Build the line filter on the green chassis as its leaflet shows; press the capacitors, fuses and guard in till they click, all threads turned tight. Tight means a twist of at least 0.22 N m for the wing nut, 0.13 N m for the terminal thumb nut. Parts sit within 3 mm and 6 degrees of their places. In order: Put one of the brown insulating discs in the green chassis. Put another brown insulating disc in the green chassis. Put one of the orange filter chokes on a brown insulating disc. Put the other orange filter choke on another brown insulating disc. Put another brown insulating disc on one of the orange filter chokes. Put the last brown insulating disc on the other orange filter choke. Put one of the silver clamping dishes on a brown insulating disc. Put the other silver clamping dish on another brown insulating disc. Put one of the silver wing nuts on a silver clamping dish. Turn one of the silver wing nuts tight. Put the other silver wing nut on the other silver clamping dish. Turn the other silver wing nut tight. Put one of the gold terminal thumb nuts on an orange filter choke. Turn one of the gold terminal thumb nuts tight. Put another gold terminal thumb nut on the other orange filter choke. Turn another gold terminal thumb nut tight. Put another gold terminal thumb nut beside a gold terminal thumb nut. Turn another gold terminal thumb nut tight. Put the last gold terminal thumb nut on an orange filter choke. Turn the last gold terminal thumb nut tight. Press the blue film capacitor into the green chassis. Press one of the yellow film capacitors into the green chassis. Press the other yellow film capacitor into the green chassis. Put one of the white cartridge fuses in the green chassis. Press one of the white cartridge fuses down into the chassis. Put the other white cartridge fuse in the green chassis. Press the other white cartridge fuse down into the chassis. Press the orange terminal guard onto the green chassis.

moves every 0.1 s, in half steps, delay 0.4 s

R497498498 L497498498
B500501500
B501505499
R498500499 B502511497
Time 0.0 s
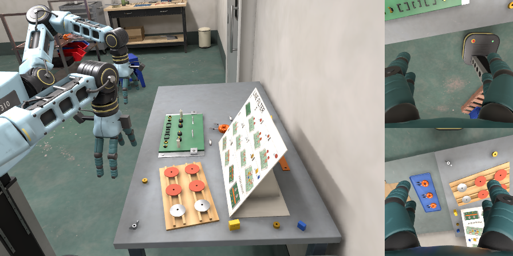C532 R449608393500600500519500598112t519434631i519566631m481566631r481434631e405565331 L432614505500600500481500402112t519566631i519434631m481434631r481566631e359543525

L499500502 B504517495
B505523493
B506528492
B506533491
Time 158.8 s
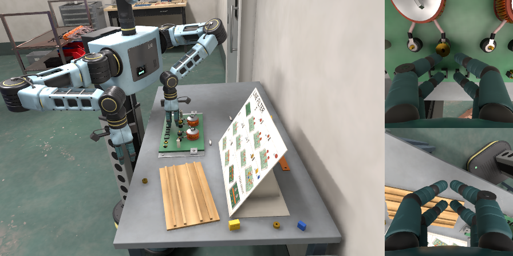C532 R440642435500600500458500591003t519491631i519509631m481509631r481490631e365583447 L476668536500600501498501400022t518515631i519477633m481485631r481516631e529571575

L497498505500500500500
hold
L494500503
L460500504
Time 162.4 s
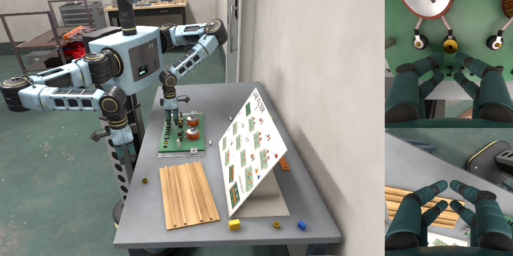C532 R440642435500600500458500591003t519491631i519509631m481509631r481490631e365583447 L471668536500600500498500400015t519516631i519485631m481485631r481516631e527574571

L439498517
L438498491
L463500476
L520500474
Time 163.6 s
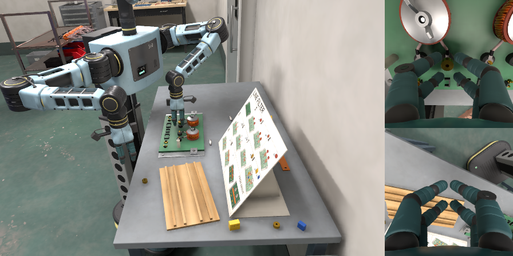C532 R441642435500600500458500591003t519491631i519509631m481509631r481490631e365583447 L479668538500600500498500400016t519516631i519484631m481485631r481516631e530572578

L558500488t500499500e513484533
L559500514
L536500530
L480500530
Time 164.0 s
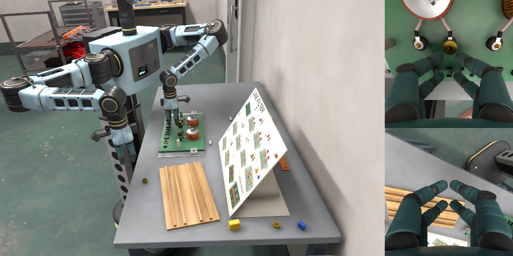C532 R440642435500600500458500591003t519491631i519509631m481509631r481490631e365583447 L471668536500600500498500400015t519516631i519485631m481485631r481516631e528574571

L440498518
L438498491
L463498476
L517500475t499496499
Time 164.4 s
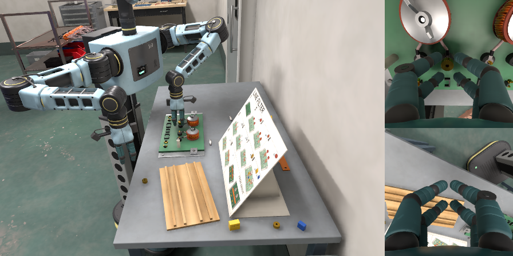C532 R441642435500600500458500591003t519491631i519509631m481509631r481490631e365583447 L479668538500600500498500400016t519515631i519484631m481485631r481516631e530572578

L558500488
L559500514
L536500530
L480500530i500506499
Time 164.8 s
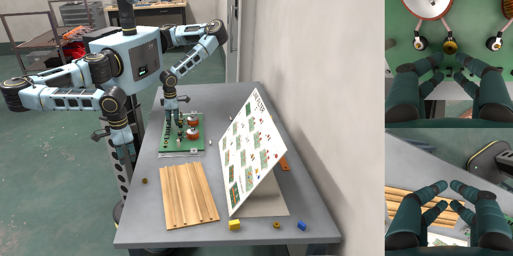C532 R440642435500600500458500591003t519491631i519509631m481509631r481490631e365583447 L471668536500600500498500400015t519516631i519485631m481485631r481516631e528574571

L440498518t500505500i500497500m500495500r500505500
L436498499e479510448
L451500492t500500499
L480500491
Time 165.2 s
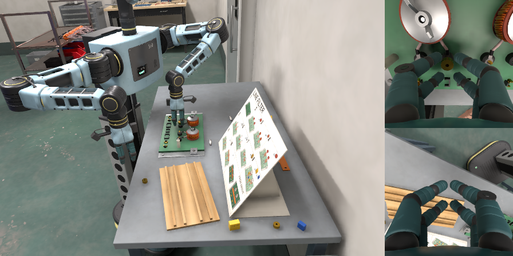C532 R441642435500600500458500591003t519491631i519509631m481509631r481490631e365583447 L479668538499600500498500400015t518515631i519484631m481485631r481516631e530573578

L496500495
Lt500499500
hold
hold
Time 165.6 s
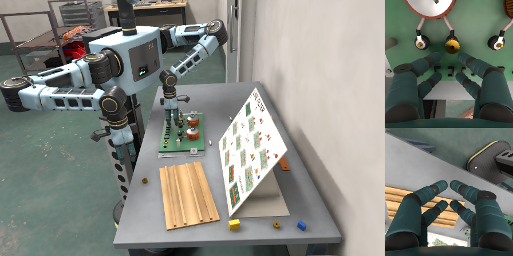C532 R440642435500600500458500591003t519491631i519509631m481509631r481490631e365583447 L470668538500600500498500400024t519521631i519481631m481480631r481520631e527574571

L510500499500484500500t500501500i500499500
L521500496500464500500t500501500
L530502492500436500500
L529502489498422499500t500495500i500506500m500505500r500495500
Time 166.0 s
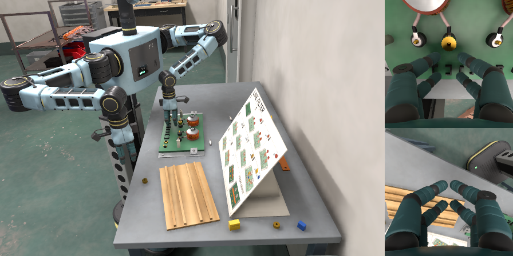C532 R441642435500600500458500591003t519491631i519509631m481509631r481490631e365583447 L470668537500600500498500400024t519520631i519480631m481480631r481520631e527575571

L520500493498438499500
L508500498500466500500t500495500i500506500m500505500r500495500
Lt500495500i500501500m500505500r500495500
Lt500500499i500501499m500505500r500495500
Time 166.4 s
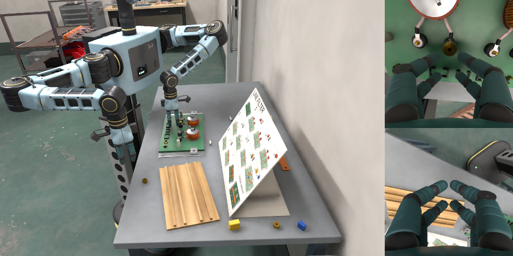C532 R440642435500600500458500591003t519491631i519509631m481509631r481490631e365583447 L474668536500600500522500402025t519521631i519479631m481480631r481520631e529576574

L501500503t500488495i500519492m500516493r500484493
Lt500478488i500535480m500529482r500471482
Lt500472484i500542471m500534474r500466474
L501498503498502499500t500473485i500540472m500528479r500472479
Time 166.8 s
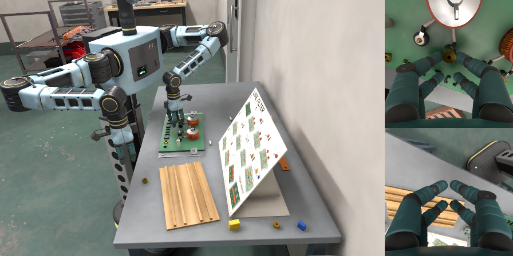C532 R440642435500600500458500591003t519491631i519509631m481509631r481490631e365583447 L475668535500600500542500409017t519516632i519483632m481486631r481514631e530577575

L500498507498518499500t500472484i500542469m500530477r500470477
L501498510498536499500e496486495
L500498512501550498500m500530476r500470476
L500498512501552498500
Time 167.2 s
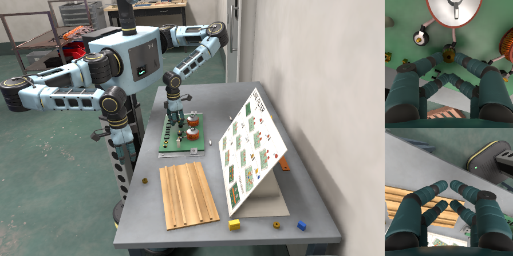C532 R440642435500600500458500591003t519491631i519509631m481509631r481490631e365583447 L475668535499600500542501409012t519514630i519486631m481495627r481505627e530577575

L501498510500538500500
L503498506500522500500
hold
hold
